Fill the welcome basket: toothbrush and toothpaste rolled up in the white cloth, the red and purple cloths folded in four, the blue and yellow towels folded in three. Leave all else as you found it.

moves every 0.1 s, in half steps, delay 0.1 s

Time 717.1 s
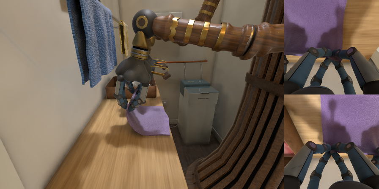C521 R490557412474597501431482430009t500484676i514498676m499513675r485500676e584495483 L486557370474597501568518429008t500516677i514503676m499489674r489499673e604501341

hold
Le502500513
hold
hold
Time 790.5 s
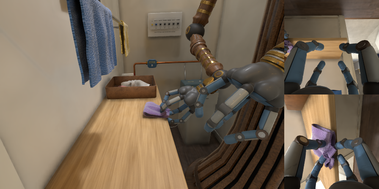C521 R527584404420559512531557424053t500465675i526500672m502538677r468499675e582493487 L548554330442581501557541429070t500545679i545500679m500455679r455500679e681465294

R512496502t500506499i497500500m498485495r510501497
R514496501i497500500m497484494r511502497
R514496501498500502500t500506498i496500499m497483493
R512496500t500506498i496500499r511502496
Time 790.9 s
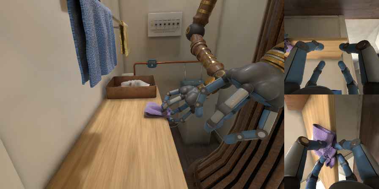C521 R529583404420559512530557424037t500468675i523500673m500525673r472499675e582493487 L548554330442581501557541429070t500545679i545500679m500455679r455500679e681465294

R508498502500500500500t500506499m500495499r510501497
R506498501i497500500r509501497
R506498499500500500500t500505499i497500500m500497500r509501497
R506498501t500506498i496500499m499495499r510501496
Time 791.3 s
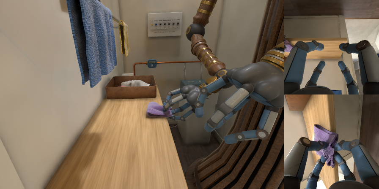C521 R529583403420558512530557424031t500471676i520500673m501522673r475499675e582493487 L548554330442581501557541429070t500545679i545500679m500455679r455500679e681465294

R506498501t500507498i496500499r510501496
R506496501i496500499m499495499r511501496
R506496501500500502500t500506498i496500499
Rt500507497i495500498m499495498r512500495
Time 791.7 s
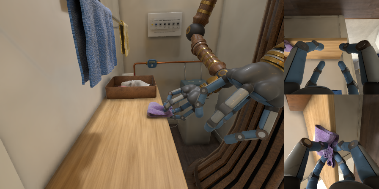C521 R530582404419558512529558424027t500473676i519501673m501519673r476500676e582493487 L548554330442581501557541429070t500545679i545500679m500455679r455500679e681465294

hold
R504498501i495499498m499494497r512500494
Rm499494498e508504500
R502500500500500502500
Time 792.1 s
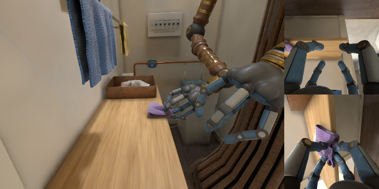C521 R530582403419557512529558424025t500474676i517501673m501518673r476500676e583494487 L548554330442581501557541429070t500545679i545500679m500455679r455500679e681465294

Rt500507498
R502500502r512500494
Ri495500498r513500494
R500502502500500502500t500507497m499494497
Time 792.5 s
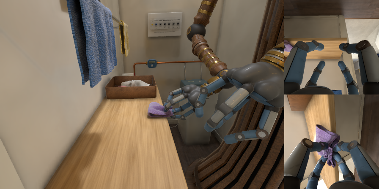C521 R530582403418556512529558424024t500475676i517501673m501518674r476500676e583494487 L548554330442581501557541429070t500545679i545500679m500455679r455500679e681465294

Ri494499498r514500494
Rt500507497
hold
Rt500508497i494499497m499493497
Rr514500493
hold
Rt500508496i493499497m499492496
Rr515500493
hold
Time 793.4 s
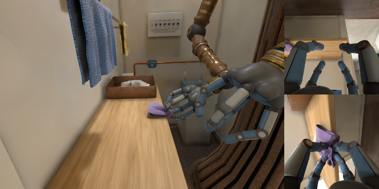C521 R530582403418556512528558424023t500475677i516501674m501518674r477500677e583494486 L548554330442581501557541429070t500545679i545500679m500455679r455500679e681465294

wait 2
R497492504501498496500
R497480504500498492500
R499470506500498490500
R499462506498498487500t500504499i499499500m499498500r510499496
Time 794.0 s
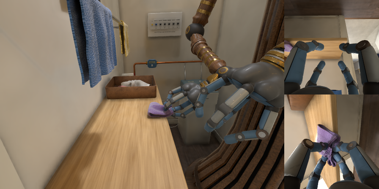C521 R530578404421560511532557424021t500476676i516501674m502517674r477501677e581492490 L548554330442581501557541429070t500545679i545500679m500455679r455500679e681465294

R499456506499498485500t500503499i500499500m498500500r508499496
R496454507499498485500t500502499i501499501m498501501r506499497
R494450511499498485500t500504499i499499500m498498500r509499496
R486446518499498485500t500506498i496499499m498496499r511499495e484480540
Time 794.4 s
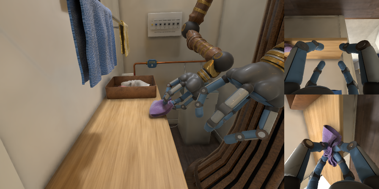C521 R529567405429570509541551424023t500475677i517501675m502518675r477501678e576488498 L548554330442581501557541429070t500545679i545500679m500455679r455500679e681465294

R481440523499496484500t500505498i498499499m498497499r509499496
R476434530498496481500t500504499i499499500m498499500r508499497
R469432534498496481500t500505498i497499499m498497499r510499496
R466436538499496484500t500506497i495498498m498494497r512499494
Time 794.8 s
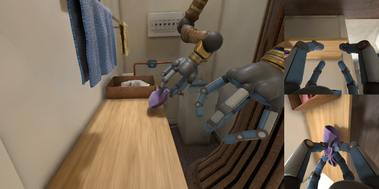C521 R524555411438578506549544425023t500476678i517502675m502519676r477501678e570481509 L548554330442581501557541429070t500545679i545500679m500455679r455500679e681465294

R465444540499496485500t500508496i493498496m498492496r514499493e485466552
R467452542498496487500t500509496i491498496m498490495r515499492
R468460549498496487500t500507497i493498497m498492496r513499493
R467468554500496490500t500503499i499498500m498498499r508499496
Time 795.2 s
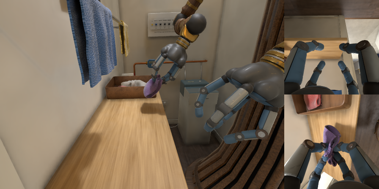C521 R517544420447585503556538426020t500478677i516502675m502518676r478501678e567473521 L548554330442581501557541429070t500545679i545500679m500455679r455500679e681465294

R465472562500496492500t500502499r507499497
R465474571499496494500m498498499
R465476574499496494500e505450564
R464480576501496494500e510452559
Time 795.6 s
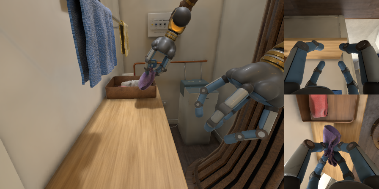C521 R509539435452588501560534428023t500477677i517502676m502519676r477501679e567462534 L548554330442581501557541429070t500545679i545500679m500455679r455500679e681465294

R469484573501498494500
R472490570499498496500
R474498568499500496500
R476504569501500496500
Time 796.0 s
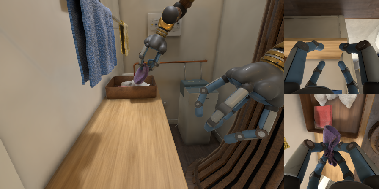C521 R502537451455589500562532429023t500477677i517502676m502519676r477501679e570452546 L548554330442581501557541429070t500545679i545500679m500455679r455500679e681465294

R478510567501500496500
R483514566501500496500
R487516553
R490518539
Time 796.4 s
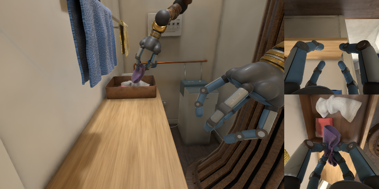C521 R498541466457590501563530429023t500477677i517502676m502519676r477501679e573444553 L548554331442581501557541429070t500545679i545500679m500455679r455500679e681465294

R496524520e511504504
R498530510500500498500e509512498
R501534504
R501536504500500500500
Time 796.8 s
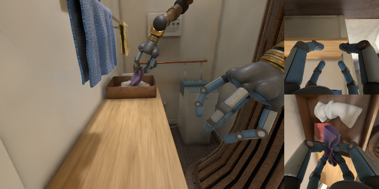C521 R497547469458591501564530429023t500477677i517502676m502519676r477501679e575446552 L548554331442581501557541429070t500545679i545500679m500455679r455500679e681465294

R502534502
R502526502
R502512500
hold
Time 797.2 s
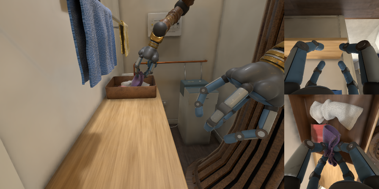C521 R497553469458591501564530429023t500477677i517502676m502519676r477501679e575449551 L548554331442581501557541429070t500545679i545500679m500455679r455500679e681465294

hold
hold
hold
R502498498
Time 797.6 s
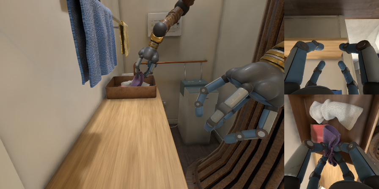C521 R497553469458591501564530429023t500477677i517502676m502519676r477501679e575449551 L548554331442581501557541429070t500545679i545500679m500455679r455500679e681465294

R503498496
hold
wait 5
R506502499500500498500
R514508501
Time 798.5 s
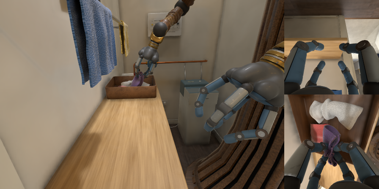C521 R497553469458591501564530429023t500477677i517502676m502519676r477501679e575449551 L548554331442581501557541429070t500545679i545500679m500455679r455500679e681465294

R518512502499500496500
R518516502499500494500
R516518503500500492500
R514518501500500492500
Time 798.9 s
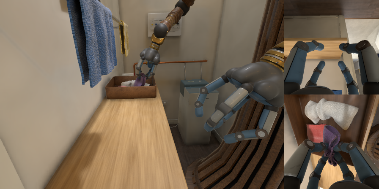C521 R501557469462593500565526429023t500477677i517502676m502519676r477501679e575449551 L548554331442581501557541429070t500545679i545500679m500455679r455500679e681465294

R510520502499500494500
R506522501499500494500
R504522499501500494500
R504524501501500494500
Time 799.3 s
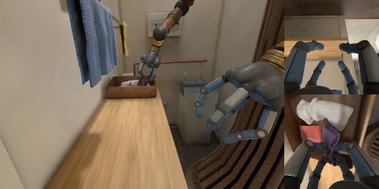C521 R502562470467594500566523429023t500477677i517502676m502519676r477501679e574450549 L548554331442581501557541429070t500545679i545500679m500455679r455500679e681465294

R504524501499500494500
R502524500499500494500
R502522498501500494500
R500522500501500496500
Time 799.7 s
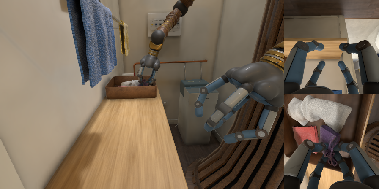C521 R503568470472596500567520429022t500477677i518502676m502519676r477501678e571451547 L548554331442581501557541429070t500545679i545500679m500455679r455500679e681465294

R498522500501500496500
R498522500
R498518498498500498500
R498512500
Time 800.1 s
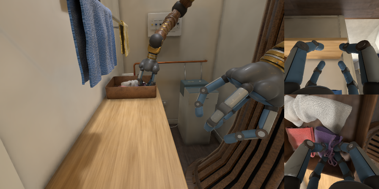C521 R502573470474597500567518428022t500477677i518502676m502519677r477501678e570453545 L548554331442581501557541429070t500545679i545500679m500455679r455500679e681465294

R500506500
hold
hold
hold
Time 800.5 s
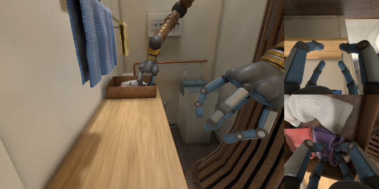C521 R502574470474597500567518428022t500477677i518502676m502519677r477501678e570453545 L548554331442581501557541429070t500545679i545500679m500455679r455500679e681465294

R500500500500500498500t500503499i499498499m498498499r507499497
R500498500t500500501i503498500m498502500r502499498
R500498500501500496500t500497501i507498502m498506502r498499500
R502498498501500494500t500496501i509498502m498508502r495499500
